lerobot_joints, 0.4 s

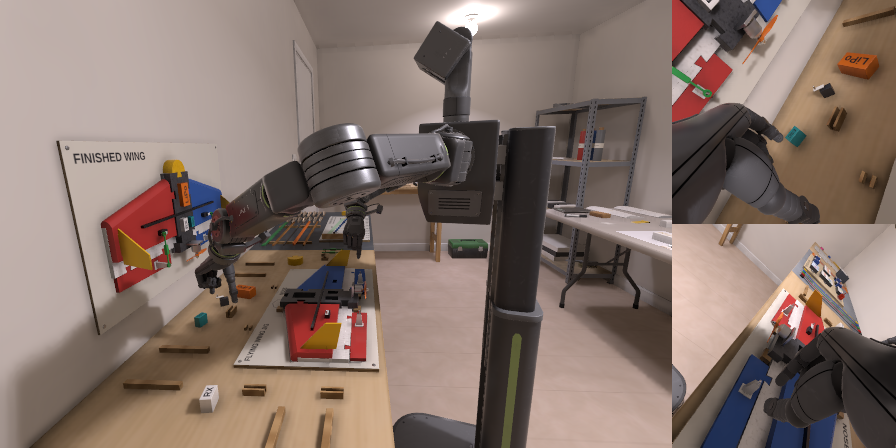R joints 64 47 -89 127 84 -48 -28, 317 -22 102, -3 9 -100, -20 98 9, 7, tips 12 25 105, 13 53 106, 5 36 62, -8 34 55, -18 33 50. L joints 98 71 -120 99 81 -30 17, 534 351 108, -2 -5 -100, -96 28 1, 48, tips 13 2 105, 12 -82 106, 6 -37 62, -8 -34 55, -18 -32 50. Torso joints 789. Base. Camera 51 915 426, 33 -92 -23, -94 -33 -3
{"right_j1.pos": 64.2, "right_j2.pos": 46.7, "right_j3.pos": -89.0, "right_j4.pos": 127.0, "right_j5.pos": 84.2, "right_j6.pos": -47.6, "right_j7.pos": -28.5, "right_grip.pos": 9, "right_thumb_x.pos": 12.3, "right_thumb_y.pos": 25.1, "right_thumb_z.pos": 104.6, "right_index_x.pos": 12.9, "right_index_y.pos": 53.3, "right_index_z.pos": 105.7, "right_middle_x.pos": 5.4, "right_middle_y.pos": 36.3, "right_middle_z.pos": 62.1, "right_ring_x.pos": -8.1, "right_ring_y.pos": 34.1, "right_ring_z.pos": 54.9, "right_little_x.pos": -18.3, "right_little_y.pos": 33.2, "right_little_z.pos": 49.8, "left_j1.pos": 97.7, "left_j2.pos": 71.1, "left_j3.pos": -120.3, "left_j4.pos": 98.5, "left_j5.pos": 80.9, "left_j6.pos": -30.4, "left_j7.pos": 17.1, "left_grip.pos": 60, "left_thumb_x.pos": 12.5, "left_thumb_y.pos": 1.9, "left_thumb_z.pos": 105.0, "left_index_x.pos": 12.3, "left_index_y.pos": -81.7, "left_index_z.pos": 105.7, "left_middle_x.pos": 5.5, "left_middle_y.pos": -36.7, "left_middle_z.pos": 62.0, "left_ring_x.pos": -8.2, "left_ring_y.pos": -34.1, "left_ring_z.pos": 55.5, "left_little_x.pos": -18.1, "left_little_y.pos": -32.4, "left_little_z.pos": 49.6, "t1.pos": 789.2, "forward.pos": 0.0, "left.pos": 0.0, "turn_left.pos": 0.0}

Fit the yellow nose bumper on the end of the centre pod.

{"right_j1.pos": 66.6, "right_j2.pos": 59.0, "right_j3.pos": -84.5, "right_j4.pos": 121.4, "right_j5.pos": 103.0, "right_j6.pos": -54.8, "right_j7.pos": -51.5, "right_grip.pos": 8, "right_thumb_x.pos": 12.4, "right_thumb_y.pos": 24.8, "right_thumb_z.pos": 104.3, "right_index_x.pos": 12.2, "right_index_y.pos": 54.0, "right_index_z.pos": 105.0, "right_middle_x.pos": 5.4, "right_middle_y.pos": 36.4, "right_middle_z.pos": 62.1, "right_ring_x.pos": -8.2, "right_ring_y.pos": 33.9, "right_ring_z.pos": 55.1, "right_little_x.pos": -18.0, "right_little_y.pos": 33.4, "right_little_z.pos": 49.2, "left_j1.pos": 92.8, "left_j2.pos": 57.5, "left_j3.pos": -116.8, "left_j4.pos": 105.3, "left_j5.pos": 51.7, "left_j6.pos": -38.2, "left_j7.pos": 67.0, "left_grip.pos": 62, "left_thumb_x.pos": 12.6, "left_thumb_y.pos": 3.2, "left_thumb_z.pos": 104.9, "left_index_x.pos": 12.3, "left_index_y.pos": -82.5, "left_index_z.pos": 105.6, "left_middle_x.pos": 5.5, "left_middle_y.pos": -36.6, "left_middle_z.pos": 62.0, "left_ring_x.pos": -8.2, "left_ring_y.pos": -34.1, "left_ring_z.pos": 55.5, "left_little_x.pos": -17.1, "left_little_y.pos": -32.0, "left_little_z.pos": 49.0, "t1.pos": 786.2, "forward.pos": 0.0, "left.pos": 0.0, "turn_left.pos": 0.0}
